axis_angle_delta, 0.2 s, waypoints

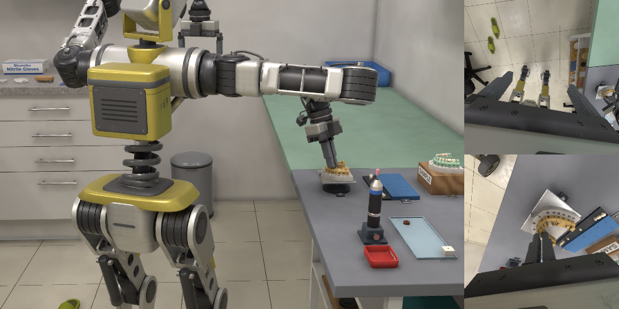R 253 -447 87, -14 -31 -94, 92 -40 0, 6. L 404 -3 334, 0 0 -100, 0 -100 0, 110. Base. Camera -1240 -626 612, 90 29 -32, 30 -95 0

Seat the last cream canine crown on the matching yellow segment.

right position: 0.0 0.0 0.0; gripper: 1.1
base: 0.0 0.0 0.0
